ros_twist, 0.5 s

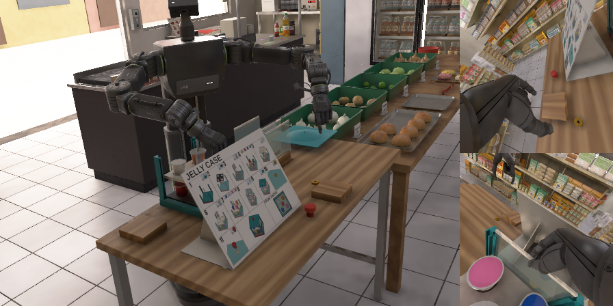R 630 -116 200, -16 25 -95, 75 66 5, 0, tips 13 32 105, 18 45 106, 3 44 105, -10 40 103, -24 41 92. L 654 258 228, 0 0 -100, -91 42 0, 43, tips 13 -1 104, 13 -77 105, 5 -36 62, -9 -34 56, -18 -33 50. Base. Camera 1938 -617 763, -86 35 -37, 40 91 -8

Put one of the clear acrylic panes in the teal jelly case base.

right_twist: {linear: {x: 0.000, y: -0.001, z: -0.010}, angular: {x: 0.00, y: 0.00, z: 0.00}}
right_gripper: {position: 0.000}
right_thumb: {thumb_x: 0.000, thumb_y: 0.000, thumb_z: 0.000}
right_index: {index_x: 0.000, index_y: 0.000, index_z: 0.000}
right_middle: {middle_x: 0.000, middle_y: 0.000, middle_z: 0.000}
right_ring: {ring_x: 0.000, ring_y: 0.000, ring_z: 0.000}
right_little: {little_x: 0.000, little_y: 0.000, little_z: 0.000}
left_twist: {linear: {x: 0.000, y: 0.000, z: 0.000}, angular: {x: 0.00, y: 0.00, z: 0.00}}
left_gripper: {position: 0.043}
left_thumb: {thumb_x: 0.000, thumb_y: 0.000, thumb_z: 0.000}
left_index: {index_x: 0.000, index_y: 0.000, index_z: 0.000}
left_middle: {middle_x: 0.000, middle_y: 0.000, middle_z: 0.000}
left_ring: {ring_x: 0.000, ring_y: 0.000, ring_z: 0.000}
left_little: {little_x: 0.000, little_y: 0.000, little_z: 0.000}
cmd_vel: {linear: {x: 0.000, y: 0.000}, angular: {z: 0.000}}
